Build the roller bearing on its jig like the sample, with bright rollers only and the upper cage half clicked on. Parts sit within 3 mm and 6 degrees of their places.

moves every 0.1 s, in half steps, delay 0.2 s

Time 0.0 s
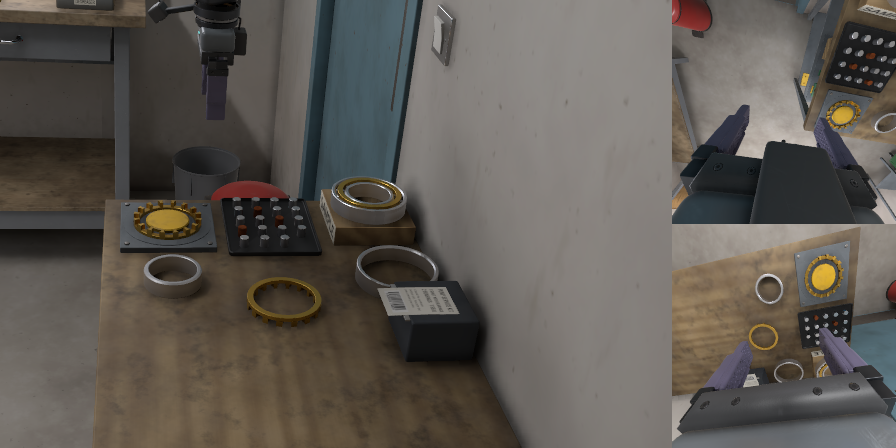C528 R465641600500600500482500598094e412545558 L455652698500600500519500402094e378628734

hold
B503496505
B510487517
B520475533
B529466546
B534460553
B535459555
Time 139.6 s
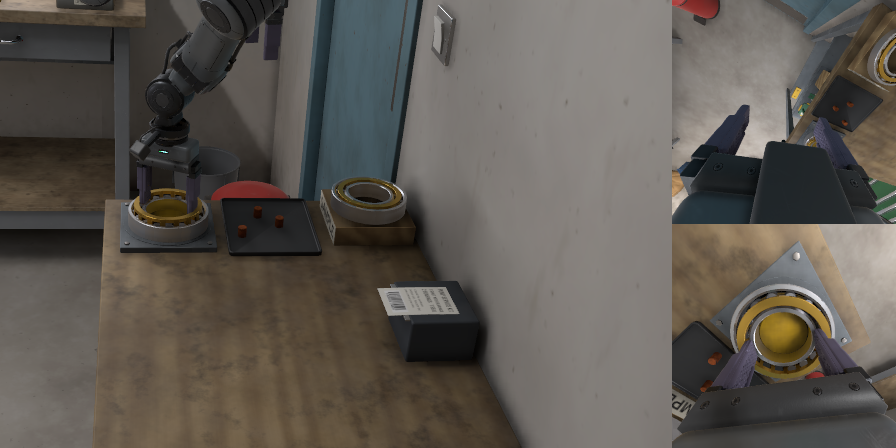C528 R444705633500600500403500526081e475590579 L477652706500600500543500410094e394628722

hold
R500500500500500500500
hold
hold
R500500500500500500492
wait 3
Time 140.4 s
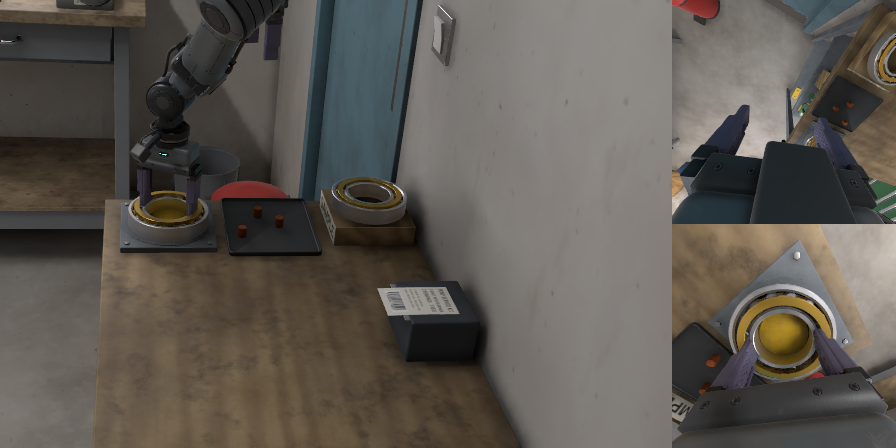C528 R444706633500600500403500526081e474591579 L477652706500600500543500410094e394628722

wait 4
R500500500500500500503
R500500500500500500503
R500500500500500500503
R500500500500500500503
R500500500500500500503
hold
hold
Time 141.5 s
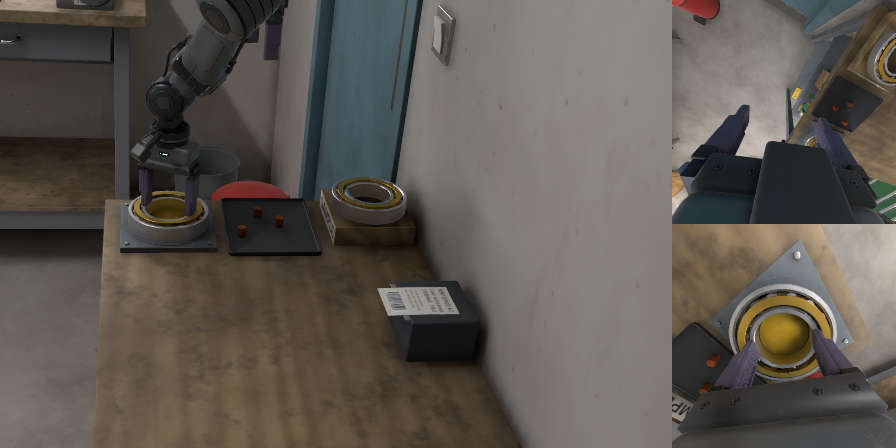C528 R444706633500600500403500526076e474591579 L477652706500600500543500410094e394628722

R499494498
R499488498
R501490497
hold
hold
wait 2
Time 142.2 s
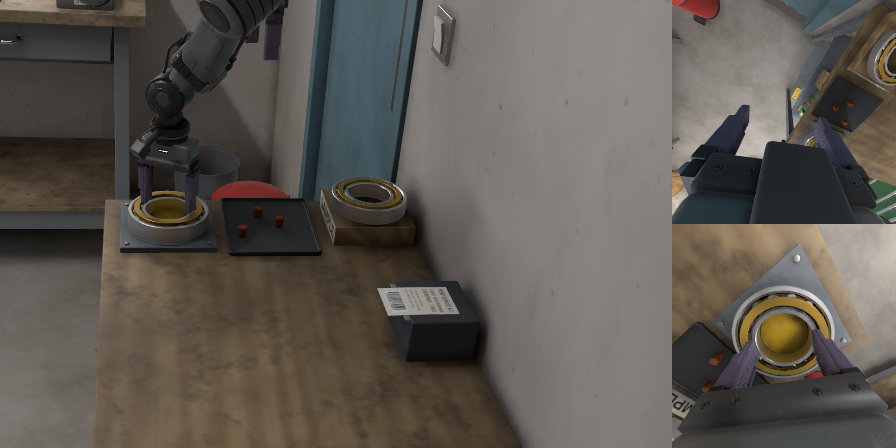C528 R444705633500600500403500526076e474590578 L477652706500600500543500410094e394628722

R500500500500500500518
hold
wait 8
R500506500
R500514500
R500516500
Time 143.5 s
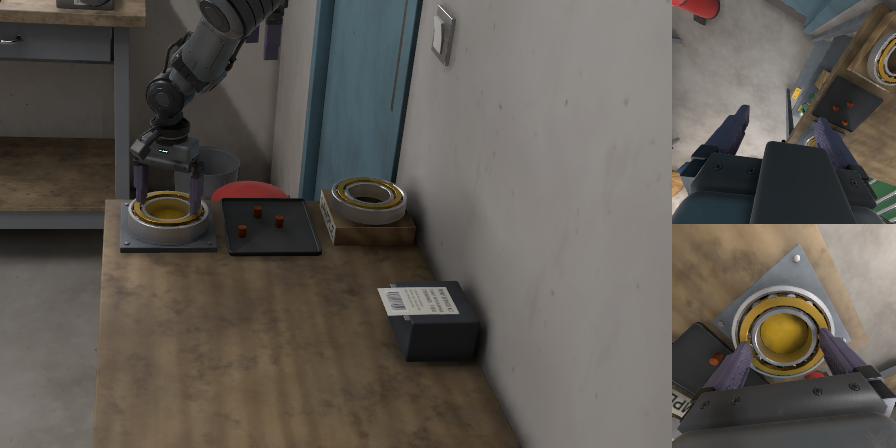C528 R444705633500600500403500526094e474590578 L477652706500600500543500410094e394628722

R500518500
R498522501
R498526501
R500528500
R500528500
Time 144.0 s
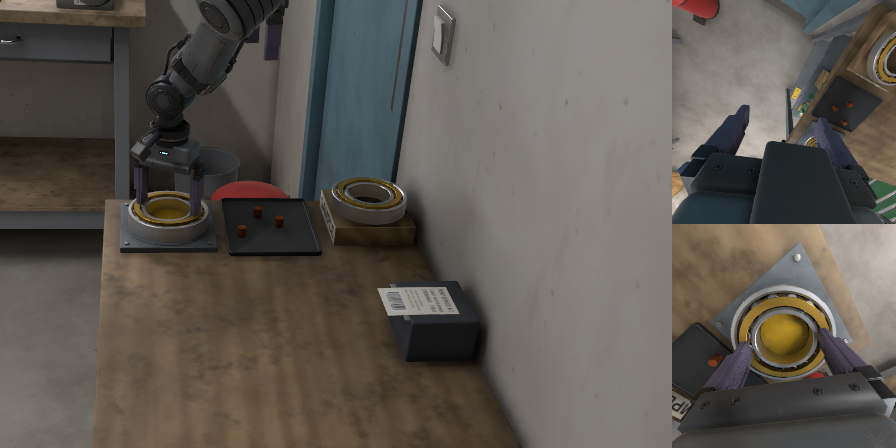C528 R444706633500600500403500526094e474590579 L478652706500600500543500410094e394628722

R500530500
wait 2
R500506500
R500478500e506484495
R501438502e510468489
R503410501e511456482
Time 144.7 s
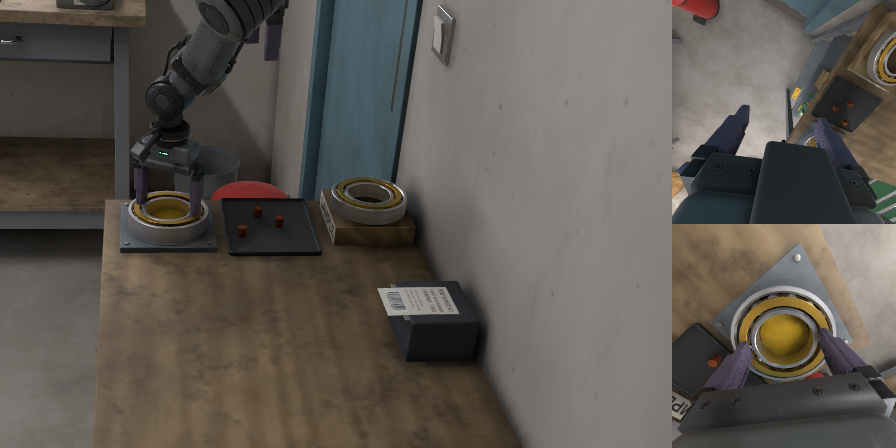C528 R444705633500600500404500526094e475589578 L477652707500600500543500410094e394628722

R500416500e509458482
R498430501
R499448498
R500466500
R500480500
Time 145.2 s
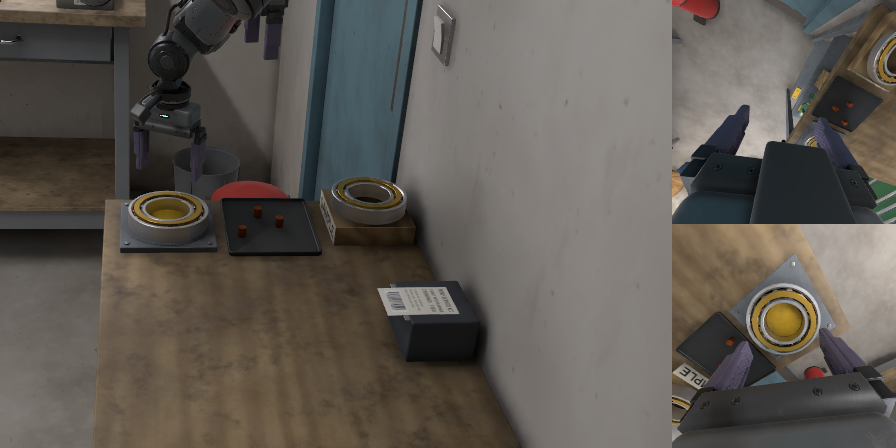C528 R444685633500600500403500526094e477580574 L477652707500600500543500410094e394628722

R500490500
R500496500
hold
hold
hold
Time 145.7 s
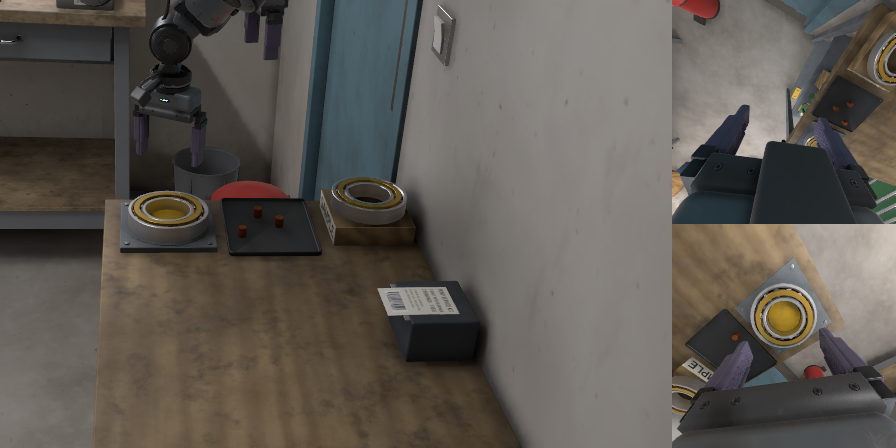C528 R444681633500600500404500526094e477578574 L477652706500600500543500410094e394628722

hold
hold
hold
hold
hold
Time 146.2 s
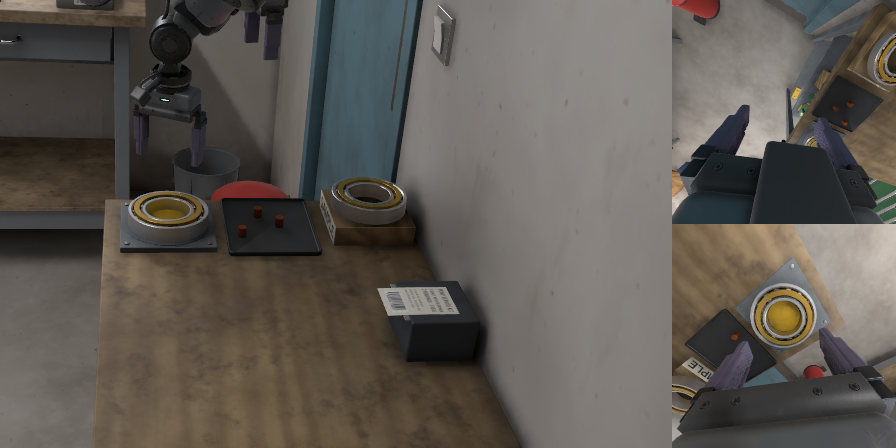C528 R444681633500600500403500526094e477578574 L477652706500600500543500410094e394628722

hold
hold
hold
hold
hold
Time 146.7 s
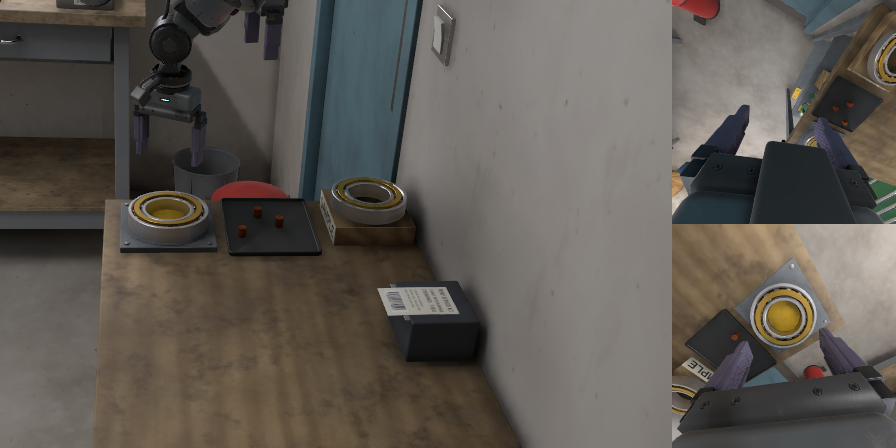C528 R444681633500600500403500526094e477578574 L477652706500600500543500410094e394628722

done
